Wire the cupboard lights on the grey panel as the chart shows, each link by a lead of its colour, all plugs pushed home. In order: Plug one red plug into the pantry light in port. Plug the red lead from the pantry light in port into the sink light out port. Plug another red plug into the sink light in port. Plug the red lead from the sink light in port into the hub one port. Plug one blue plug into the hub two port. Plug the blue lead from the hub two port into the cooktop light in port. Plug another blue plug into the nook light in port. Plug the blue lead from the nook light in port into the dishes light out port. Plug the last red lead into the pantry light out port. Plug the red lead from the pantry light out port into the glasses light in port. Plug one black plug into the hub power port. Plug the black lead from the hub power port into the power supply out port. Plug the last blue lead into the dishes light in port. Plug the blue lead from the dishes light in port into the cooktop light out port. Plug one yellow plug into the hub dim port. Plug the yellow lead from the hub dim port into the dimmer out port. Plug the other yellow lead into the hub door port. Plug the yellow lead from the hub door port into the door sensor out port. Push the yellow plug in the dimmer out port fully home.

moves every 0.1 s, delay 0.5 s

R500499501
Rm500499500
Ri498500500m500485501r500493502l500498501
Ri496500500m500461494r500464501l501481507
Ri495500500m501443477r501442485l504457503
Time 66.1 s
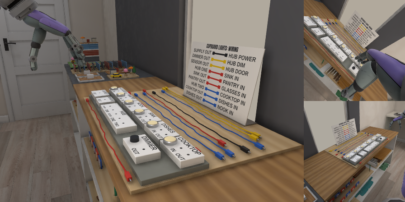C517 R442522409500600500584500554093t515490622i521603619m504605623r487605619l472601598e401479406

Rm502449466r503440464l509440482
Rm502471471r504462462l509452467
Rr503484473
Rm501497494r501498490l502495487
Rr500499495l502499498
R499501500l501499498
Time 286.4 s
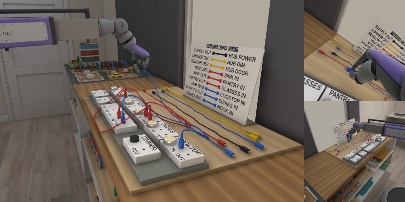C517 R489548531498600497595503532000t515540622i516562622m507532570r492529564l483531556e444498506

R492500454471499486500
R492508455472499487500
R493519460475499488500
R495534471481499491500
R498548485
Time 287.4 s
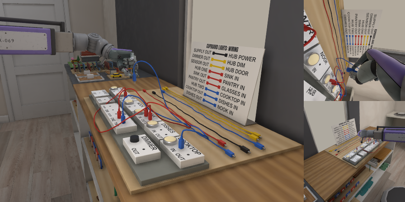C517 R484551490536558427592491538000t515540622i516562622m507532570r492529564l483531556e421519498

Rt502510496i501490498
R500500499t502506498i501495499l500500501
Rm500500501r499501499
Rl500500502
Rt501507497m500500502
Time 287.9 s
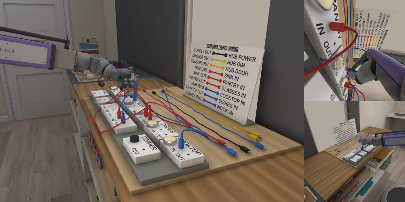C517 R483568490536557426592491538000t515540622i516562622m507532570r492529564l483531556e422532499

R499500500t501508497i501494499m500500501
R498503502t501509497i501493499
R498505502m500500499l501500501
R498506501
R499505500
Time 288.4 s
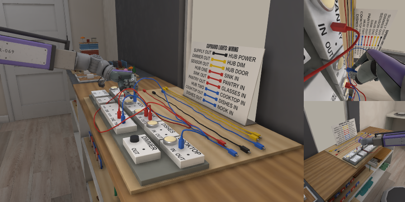C517 R483568490535558426592492538000t515539622i516562622m507532571r492529565l483531557e422532499

R500505500
R500504499
R500503499
R500501498503499502500t503510496i501491498m500500499r500500498l501500500
R502500497510499506500t503512495i501489497
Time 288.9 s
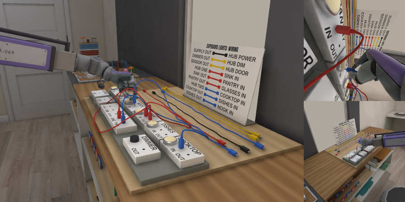C517 R483570491535558426592492538000t515539622i516562622m507532571r492529565l483531557e421534499

R503498495517499511500t503514494i501487497
R503497494523499514500t503515493i502485496
R503497494525499515500t504516493i503482495
R503498494523499514500t503520491i503481494
R502498496519499511500m500500499
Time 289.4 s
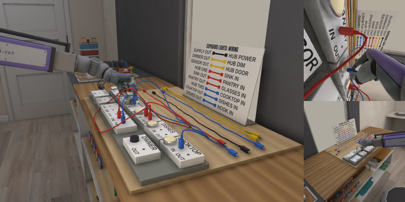C517 R483571491534563430592493538000t514540622i516562622m507533571r492529564l483531557e422533498

R501499498511499506500
hold
hold
hold
hold
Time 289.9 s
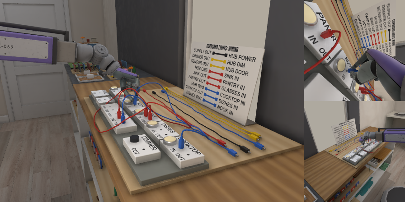C517 R484571490518589459592499538000t513542621i516563622m507533570r492529564l483531557e429521484

hold
R498502499
R497503500
R498505499
R499506499
R499507498
R499507498
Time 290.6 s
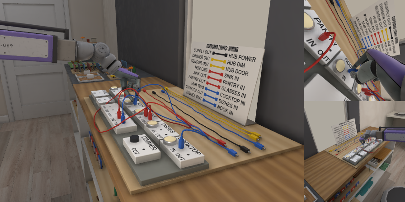C517 R484571490516591463592499539000t512542621i516563622m507533570r492529564l483531557e429521482

R499507498
hold
hold
hold
hold
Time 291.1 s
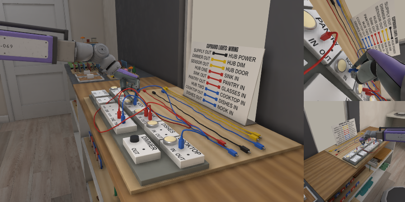C517 R483572490517591463592499539000t511543621i516564622m507533570r492529564l483531557e429522483

R500505497
hold
R500506497
R500507497
R500508497
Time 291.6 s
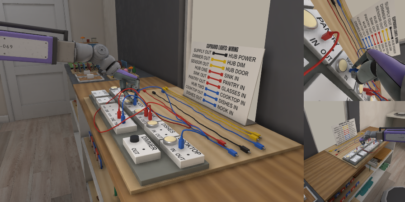C517 R483573490517591463592499539000t511543620i515564622m507533570r492529564l483531557e429522483

R500508497
hold
hold
hold
R500503498t506515494i503481495m500500501r499500500l500500502
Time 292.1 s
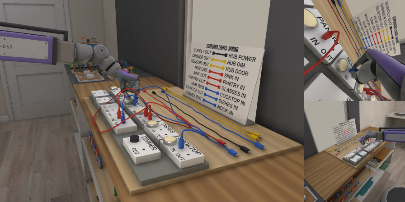C517 R483574490517591463592499539000t511543620i515564622m507533570r492529564l483531557e429523482

R500502498t505504498i502489498m500501507r500500504l500501504
R500501497t504491501i500498500m500502512r499501510l500501510
R500500497t504487501i500501500m500503513r500501508l500500508
Rt502487501i499502500m500501506r500501506l500500506
Rt501493501m499502506r500502505
Rt500498500r499502506l500501502
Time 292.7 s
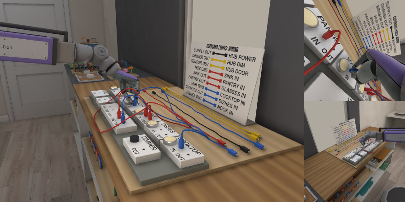C517 R483574490517591463592499539000t511543621i516564622m507533572r492529566l483531558e429523482

Ri500499500m500501503r499502506l500501502
Rm500500501r499502504l500501504
Ri500498500
Rr500501501
R500500499r501500500
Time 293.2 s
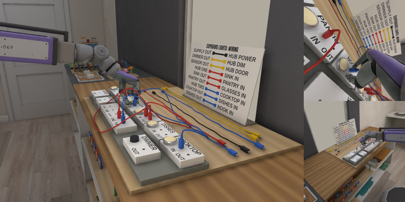C517 R483574490516591462592499539007t515529622i515567623m506536586r491531577l482532567e429523482

Ri500498500r501500499
Ri500497500
R500500499r500500499
Rr500499499
Rr500499498
R499496500
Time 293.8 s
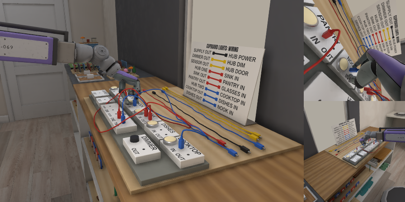C517 R483574490516591462592499539006t515530622i515566623m506536587r491532580l482533570e429523482

R498490503
R497476506
R496460508
R501449502499500500500
R511447489497500499500i500501500
R524456473495500498500
R536469460492500497500
R544481451491500496500
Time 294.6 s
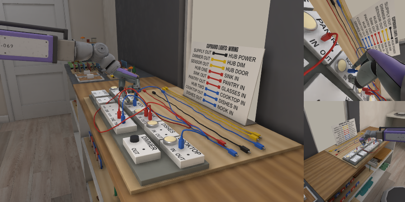C517 R482568491516591463592499539006t515530622i515565623m506536587r492532579l482533570e428515484

R546489448491500496500
R546493448491500495500
R547496448491499496500
R547499448492499496500
R547500447493500496500
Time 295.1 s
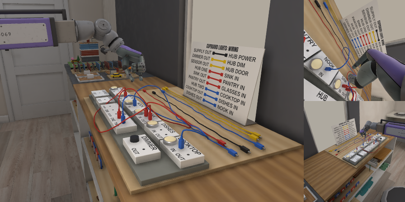C517 R493546481519588455592500539006t515530622i515565623m506536587r492532579l482533570e438501476

R546501448493500496500
R546501448494500497500
R545503449495499497500
R544506450
R544510450498500498500
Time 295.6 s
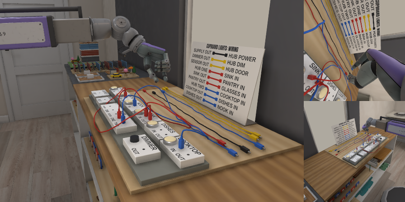C517 R516544454524579444592500540006t515530622i515565623m506536587r492532579l482533570e457502460

R544514450
R541521453499500499500
R539529456
R530540466
R518553479
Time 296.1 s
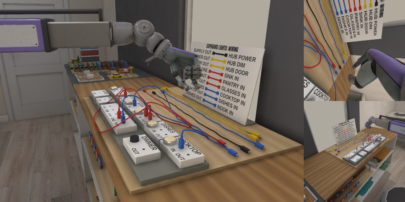C517 R539545429527574438592500540006t515530622i515565623m506536587r492532579l482533570e478506442

R506558492
R500552498
R499539500
R499523500
R499510501
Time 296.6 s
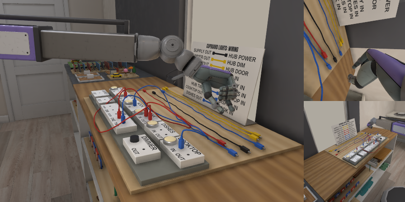C517 R557560408527573437592500540006t515530622i515565623m506536587r492532579l482533570e495521426

hold
R499500500
hold
hold
hold
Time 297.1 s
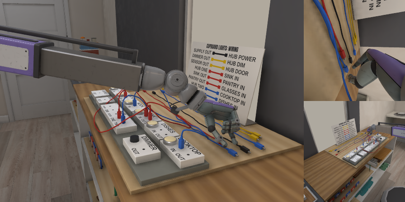C517 R558580407527573437592500540006t515530622i515565623m506536587r492532579l482533570e495536425

hold
R499498501
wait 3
R502501501
R505504502
R505507502
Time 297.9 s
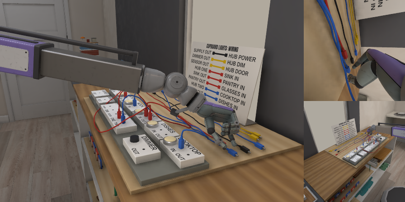C517 R558580407527573437592500540006t515530622i515565623m506536587r492532579l482533570e495536426

R502508501
R499507500
R499506500t500501501i500498500
R499504499t500504500i501495499
R499503500t500505500
Rt500505500i500498500
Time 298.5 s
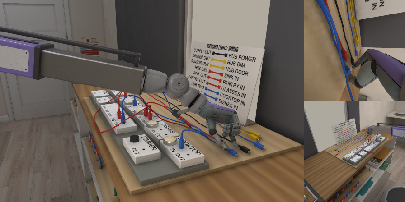C517 R560583408527573437592500540006t515530622i515565623m506536587r492532579l482533570e497539426

R499501500t500505500i499503501
Rt501505500
Rt501506500i500499500
Rt502507499i501496499
Rt502507499i501495499
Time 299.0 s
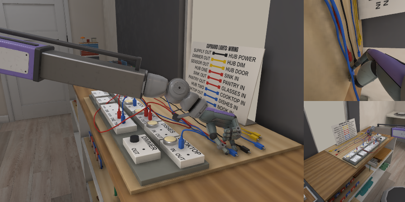C517 R560585408527573437592500540001t514532622i516561622m506536587r492532579l482533570e497541426

Rt502505499i500501500
Rt503508497i500496499m500500499r500499498
Rt504514494i502490497m500498496r500499496l501499497
Rt504518492i502484495l501499496
Rt504516493m500498496r500499496
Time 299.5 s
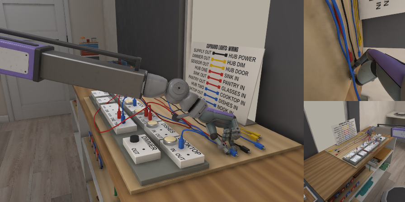C517 R560585408527573437592500540000t513536623i516561622m506536587r492532579l482533570e497541426

Rt503515494m501498496r500499496l501499496
Rm501498496r500499496l501499496
R499496500m500498496r500499496l501500496
R499489500m500498496r500499496l501500496
R500475500t503513495i502488497m500498496r500499496l501500496
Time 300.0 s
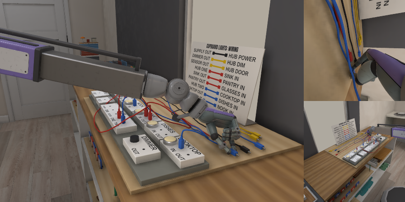C517 R560586408527573437592500540000t513539622i516560622m506535585r492531576l483532567e497541426

R499459499t502508497i501493498m500499496r500499496l501500496
R498446500502501501500t501506498i501494499m500499496r500499496l500500498
R494441500505504502500m500499496
R489440502510508504500t501508497i501493498m501499496r500500497l500500501
R484444502515512505500m501499496r500501498
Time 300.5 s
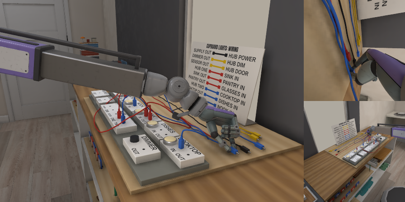C517 R560582408527573437592500540000t514538622i516560622m506534581r492529570l484531560e497537426

R479449503520515506500t501509497i501491498m500499496r500501498
R475455503524518507500t502511496i502489497m500499496r500501498l501500500
R473462503527519506500t502512496i502487497r500500497
R471468503529520504500t502514495i502486496m500500497
R470477502529520502500t502516494i502485496
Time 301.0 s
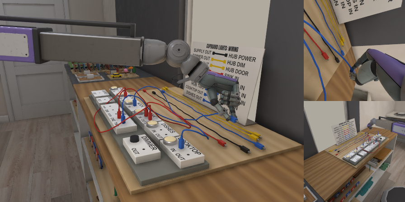C517 R556554409518582445595500531000t514538622i516561622m507533575r492528566l483531558e496510425

R469484503529521501500t503516493
R468491502530521499500
R468496502530521497500t504517493
R468500502529520495500
R468502503527519494500
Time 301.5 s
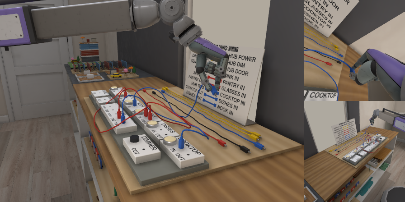C517 R542537412500599485600500499000t513538622i516559622m507532571r492529565l484531557e489489418

R469506503525518492500t504514494i502490497
R470511504524518491500t503509497i501495499l500501500
R470519504523517490500t503508497i500496499l500500501
R473527504521515489500i500496499m500500501r499501499
R478539503516512491500m500501502l500500502
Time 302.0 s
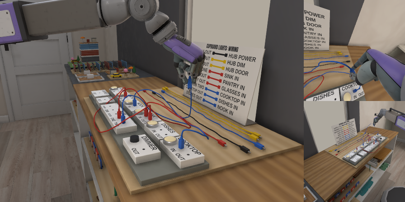C517 R527535415510594534593503465000t512537622i516558622m507532570r492529565l484531557e469491409

R486549502509508494500
R493554501504504497500t502509497i501493498
R497549500t502511496i501491498m500500499r500500498
R499537500t502512496i502489497l501500500
R500521500t502514495i502487496
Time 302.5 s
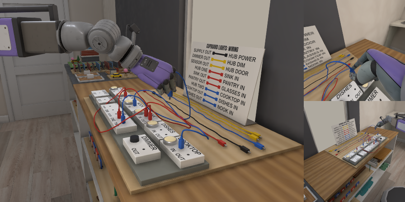C517 R514546418537572559581505442000t513537622i516560622m507532571r492529565l483531557e446510408

R499509500t502515494i502485495m500500499
R499502500t502510497i501491498
Rt502507498i501495499
R500500500t502506498m500500501l501500501
Rl501500502
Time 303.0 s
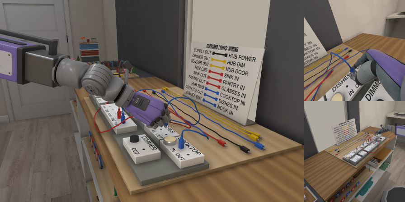C517 R513567418541569560579505439000t513538622i516560622m507533571r492529565l483531557e444528408

Rm500500502r500500499
hold
R500500500t502508497i501493498
R501503501m500500499l500500501
R501505502
R500506501t501508497
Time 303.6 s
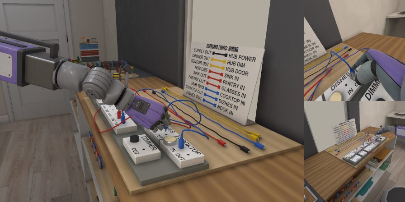C517 R512568418541569560579505439000t513537622i516560622m507533572r492529565l483531557e444529408

R499505500
R499505500
R500504500
hold
R500501501497500502500t501508497i501491498m500500499r499500498l501500500
